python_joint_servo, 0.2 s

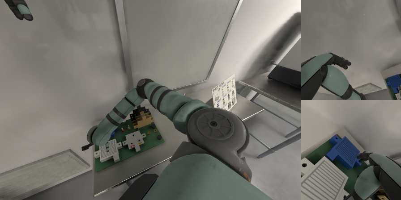R joints 77 34 -100 100 75 -91 149, 435 -92 104, -12 4 -99, 89 -44 -13, 81, tips 12 -31 89, 18 110 90, 3 110 91. L joints 140 24 -79 53 142 -119 100, 423 -75 688, 0 0 -100, -100 0 0, 81, tips 13 10 103, 18 -89 104, 3 -90 105. Torso joints 442. Base. Head -46 41. Camera 53 -61 692, 52 -54 -66, -72 -70 0
right.servo_j([1.341, 0.585, -1.753, 1.747, 1.313, -1.589, 2.608])
right.gripper.move(0.081)
right.move_thumb(0.012, -0.031, 0.089)
right.move_index(0.018, 0.110, 0.090)
right.move_middle(0.003, 0.110, 0.091)
left.servo_j([2.446, 0.423, -1.378, 0.925, 2.477, -2.085, 1.754])
left.gripper.move(0.081)
left.move_thumb(0.013, 0.010, 0.103)
left.move_index(0.018, -0.089, 0.104)
left.move_middle(0.003, -0.090, 0.105)
torso.move(0.442)
base.move(0.000, 0.000, 0.000)
head.move(-0.798, 0.721)

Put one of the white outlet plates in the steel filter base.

right.servo_j([1.412, 0.491, -1.875, 1.749, 1.233, -1.596, 2.746])
right.move_index(0.018, 0.110, 0.089)
left.servo_j([2.445, 0.422, -1.377, 0.924, 2.475, -2.084, 1.753])
